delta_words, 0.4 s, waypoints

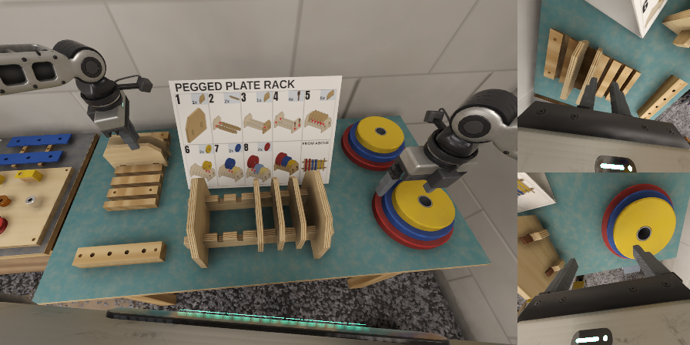R 324 435 250, 0 100 0, 100 0 8, 100. L -321 436 393, 0 100 0, 29 0 -96, 25. Base. Head 4 56. Camera 593, 0 83 56, 100 0 0

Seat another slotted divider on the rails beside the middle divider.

R right 0 L left 47 down 35 away 24 cw 13 B500500500 E500499
